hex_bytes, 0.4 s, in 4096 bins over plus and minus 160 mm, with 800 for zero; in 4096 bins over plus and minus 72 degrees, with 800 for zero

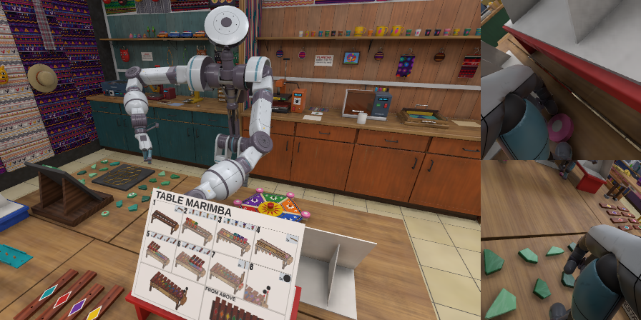R -538 621 1290, -1 100 0, 37 0 -93, 31, tips 24 22 136, 24 94 137, 9 54 93. L -94 735 642, 2 100 0, -77 1 63, 30, tips 24 -23 135, 24 -93 136, 8 -54 92. Base. Camera 1536, 0 43 90, 100 -1 0

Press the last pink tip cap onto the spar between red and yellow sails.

800800800800800800BCB8008008008008008008008008008027FE7F5800800800D1D7FD7DF7FD81184E803800800800800800800
